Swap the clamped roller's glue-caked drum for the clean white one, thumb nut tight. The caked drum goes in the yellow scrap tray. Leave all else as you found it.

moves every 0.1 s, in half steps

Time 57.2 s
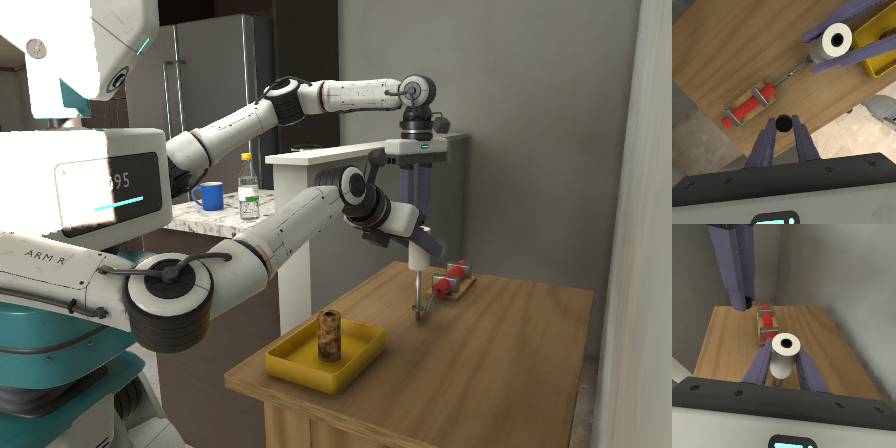C513 R541567465561553559570500428037e454552370 L540561495500600500415500447028e471497526

R500558498
R500564498
R500560500
R500548500
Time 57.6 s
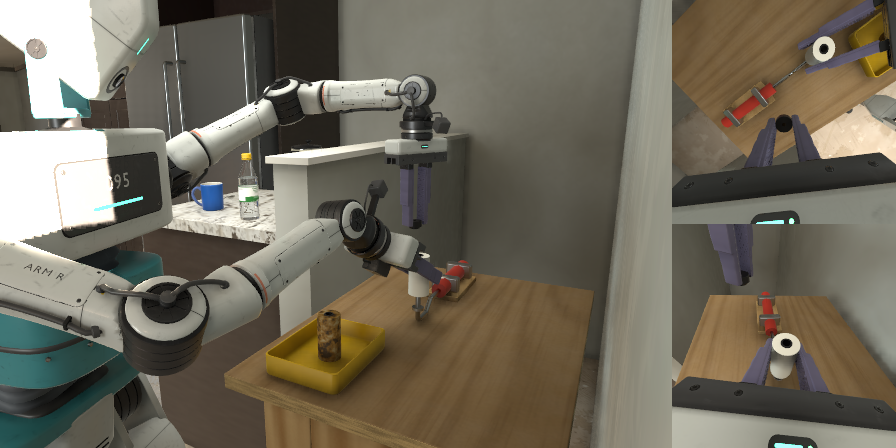C513 R542580465561553559570500428037e452559370 L540561495500600500415500447028e471497526

R500534500
R500518500
hold
hold
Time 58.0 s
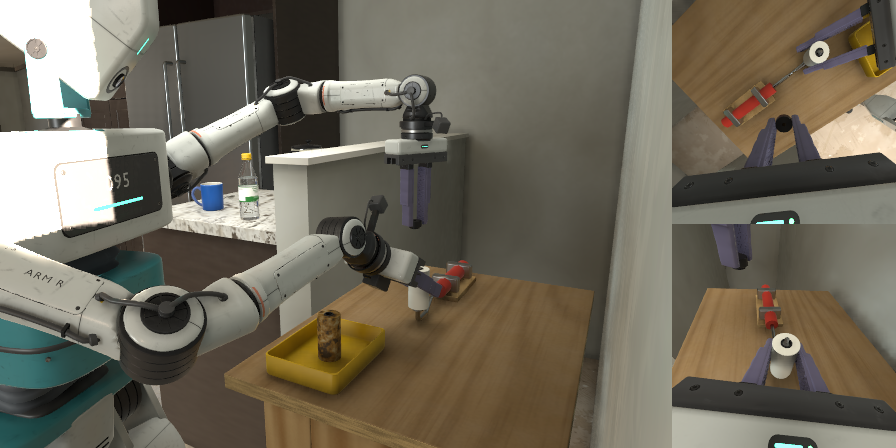C513 R542585465561553559570500428037e451561370 L540561495500600500415500447028e471497526

hold
R500498500500500500521
hold
hold
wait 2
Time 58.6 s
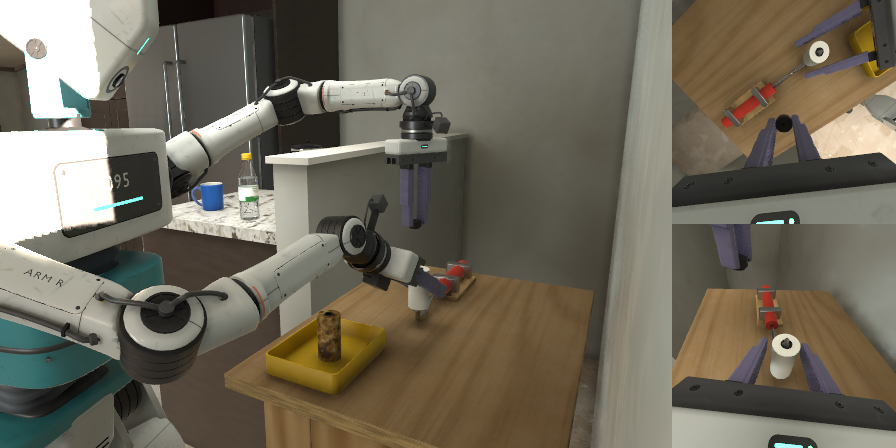C513 R542585465561553559570500428058e451561370 L540561495500600500415500447028e471497526

hold
R493494491
R480484480
R463470464
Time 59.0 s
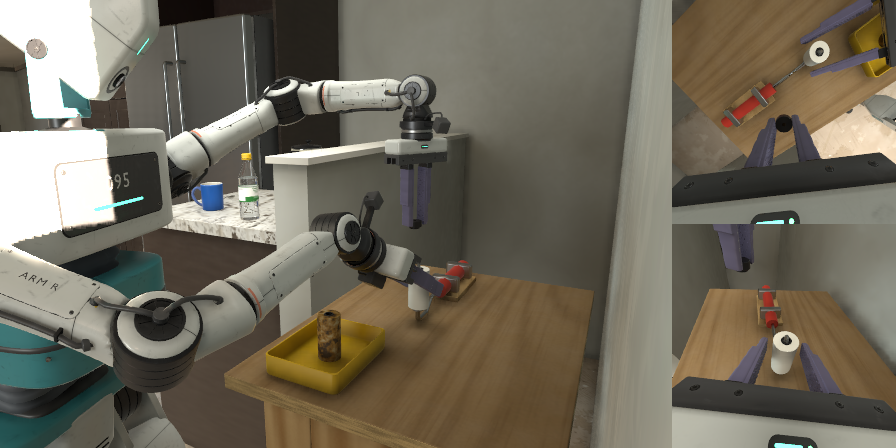C513 R539582462561553559570500428058e451562367 L540561495500600500415500447028e471497526

R450456451500500500503
R441450442500500500504 L499500488
R437448440 L497500466
R439448442500500500505 L493502441
